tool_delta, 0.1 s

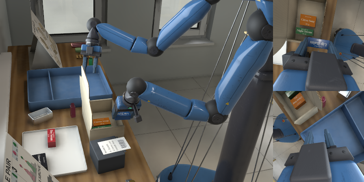R -185 751 1432, -5 88 -47, -99 0 11, 40. L -7 800 1135, -21 88 43, 96 9 28, 68. Base. Camera 925, 3 51 86, 100 -7 0

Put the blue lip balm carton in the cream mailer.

R501501500500500499500 L550477531497500498494 B500500500
